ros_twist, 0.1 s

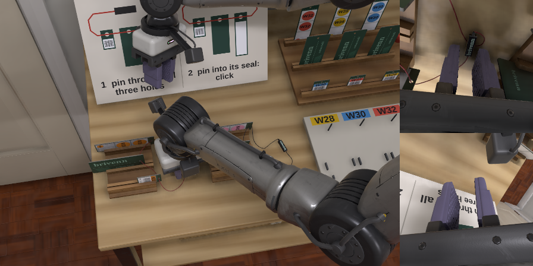R 336 -151 117, 13 38 -91, 75 57 35, 23. L 313 4 18, 0 0 -100, -98 -17 0, 20. Base. Camera 360 378 884, -9 -45 -89, -98 17 2

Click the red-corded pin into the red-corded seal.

right_twist: {linear: {x: -0.008, y: 0.007, z: 0.023}, angular: {x: -0.01, y: 0.16, z: 0.00}}
right_gripper: {position: 0.040}
left_twist: {linear: {x: -0.002, y: 0.006, z: 0.144}, angular: {x: -0.08, y: -0.03, z: -0.02}}
left_gripper: {position: 0.019}
cmd_vel: {linear: {x: 0.000, y: 0.000}, angular: {z: 0.00}}
